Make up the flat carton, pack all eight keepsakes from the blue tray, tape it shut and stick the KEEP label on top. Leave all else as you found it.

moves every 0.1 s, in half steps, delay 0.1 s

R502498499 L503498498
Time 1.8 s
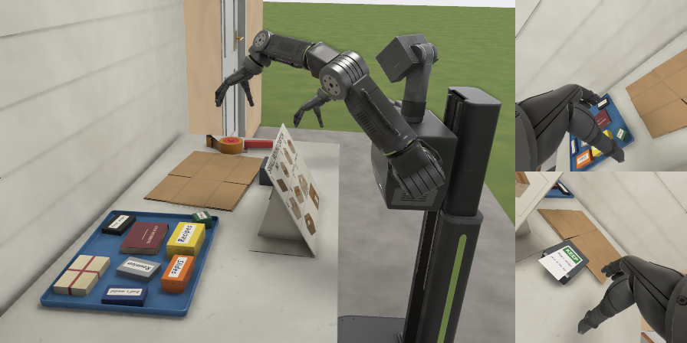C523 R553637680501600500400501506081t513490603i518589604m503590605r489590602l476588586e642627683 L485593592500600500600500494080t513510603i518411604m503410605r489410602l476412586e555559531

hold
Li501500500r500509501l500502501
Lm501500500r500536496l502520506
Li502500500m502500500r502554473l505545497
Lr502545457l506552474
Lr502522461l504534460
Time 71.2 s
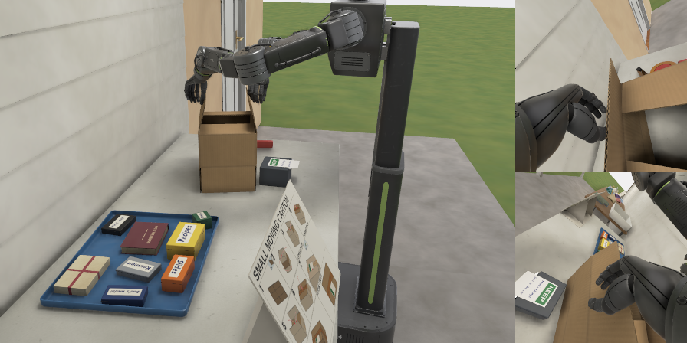C523 R503610670501600500466500406024t513521605i517557605m503558606r490557602l485554591e544572757 L451611665499600501558501419018t503473603i518442605m503443606r490442602l477440592e499562580

R417530515l493506501 L576530472t510507502
R414542538r497506501 L585544454t517515505i501503500
R500500497500500497500t500501499r495507502l484512504 L494500502500500500500t523524508i504510499
Rm500499499r495508502l482513504 Lt525525508i504511499
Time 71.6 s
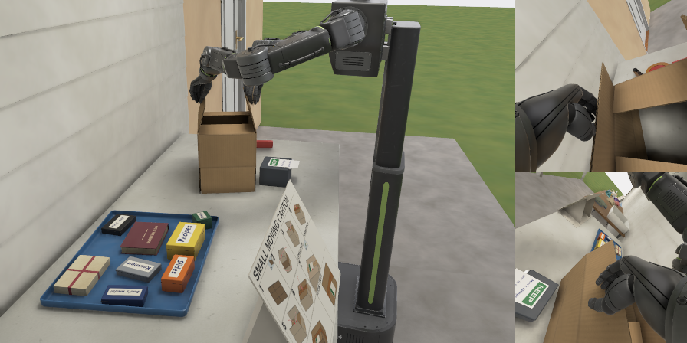C523 R501611669497600498468497405024t513521605i517557605m504558606r493552601l491550588e544572757 L453611664500600501558501418012t495464598i515436606m503443606r490442602l477440592e500562578

Rt500501500r494509502l481514503 Lt528526507i503511499
Rr495508501l480514502 L510502500t526522504i502507499
R494500499l479515501 Lt526519502i501505499
Rr495507501l479515501 Lt527517502
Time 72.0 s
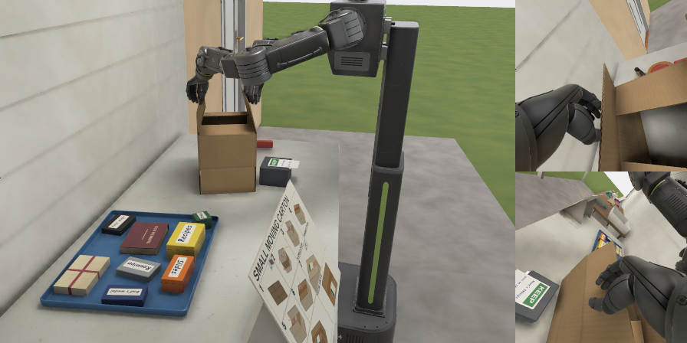C523 R501611669498600498468497405023t513522605i517557605m504557605r490556602l487554590e544572757 L450611663499600501557501418021t501477602i518444605m503443606r490442602l477440592e500562578

Rr496507501l477515500 Lt527516501
Rr496507501l476515500 Lt528515501i500502499
R497498502l476517499 L508500504t528515501
R514492505l475518499 L491496501t529515501i500501500
R526478508l475518498 L478480496t530514501i500499500
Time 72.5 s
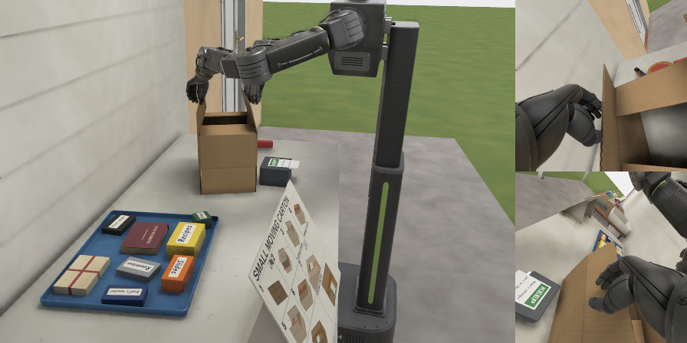C523 R502611669498600498468497405023t513522605i517557605m504557605r488559603l485557590e545572757 L450611663499600501557501418022t503479603i518446604m503443606r490442602l477440592e500562578

R532458514r498503500l477517498 L473460490t529511500i500497501
R515438521t500499500m500501500r501498500l483515497 L488434477i500497501
R485418531500500497500r503496499l487511497 L515416459502498503500t516504499
R445426537499496498500r504495499l494503499 L548426440504502505500t506501500
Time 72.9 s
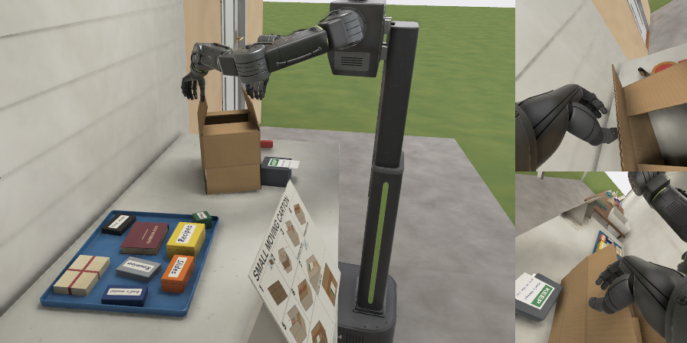C523 R505604672498600498467498406023t513522605i517557605m503557605r487561603l465574590e545568761 L446604661499600501557502418033t528489604i518443605m503443606r490442602l477440592e500559576

R409452538496494498500l509489503 L578454424506506505500t501498501
R384482537494492499500l513486503 L601484415508510504500t491494502
R370500535493490500500l511488502 L610502410508512504500t484491501e582476389
R364506537494490502500l506493500 L603506421507510503500t484492500e582472402
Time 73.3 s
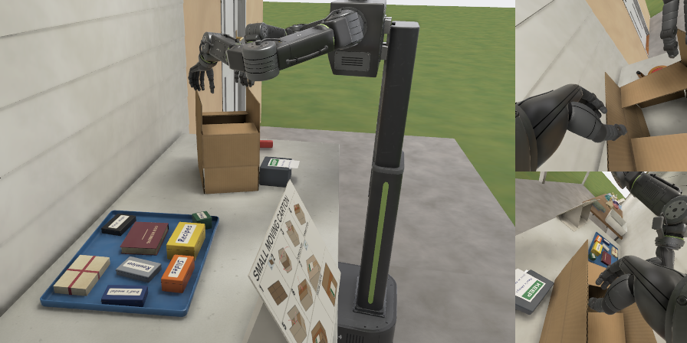C523 R490596678500600496471496404024t513521605i517557605m503558605r490558602l473565592e541565758 L459597649495600505555507416031t527486605i518443606m503443606r490442602l477440592e510555559

R365508538494492502500 L585506436507508503500e573476423
R380506535494492502500 L558504458t495497500
R404506527 L534502478t498499500
R435504520498496504500
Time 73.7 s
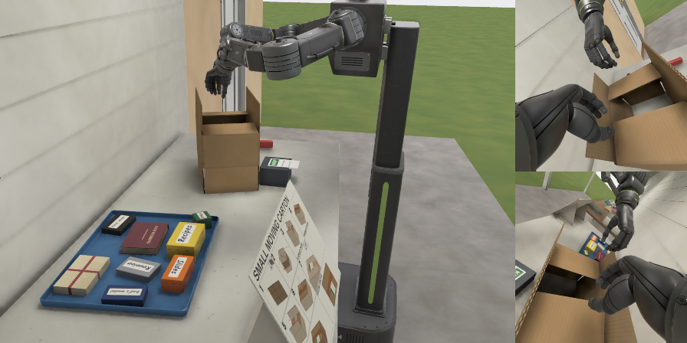C523 R469597683501600492476492403024t513521605i517557605m503558605r490558602l477560592e533563747 L471598639493599509551511415024t513479605i518443606m503443606r490442602l477440592e520552548

L506500498499502498500
hold
R500500503501500502500
hold
